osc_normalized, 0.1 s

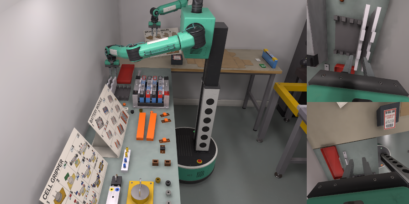R 358 -507 350, -1 0 -100, -100 0 1, 26. L 679 -12 172, 0 -1 -100, 100 0 0, 29. Base. Camera 301 1735 1056, 2 -84 -55, -100 -3 1

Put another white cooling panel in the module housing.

[0.000, 0.000, 0.000, 0.000, 0.000, 0.000, 0.53, 0.005, 0.000, -0.031, 0.004, -0.004, -0.001, 0.47, 0.000, 0.000, 0.000]
